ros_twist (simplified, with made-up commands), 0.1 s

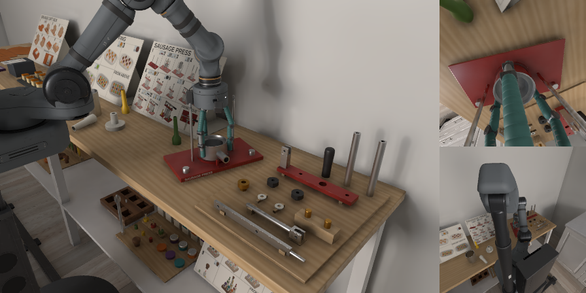R 489 -297 47, -1 -5 -100, 98 22 -3, 88. Base. Camera -154 -971 546, 62 62 -47, 71 -71 0

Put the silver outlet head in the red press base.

twist: {linear: {x: -0.001, y: -0.002, z: -0.006}, angular: {x: 0.11, y: -0.07, z: 0.00}}
gripper: {position: 0.079}
cmd_vel: {linear: {x: 0.000, y: 0.000}, angular: {z: 0.00}}
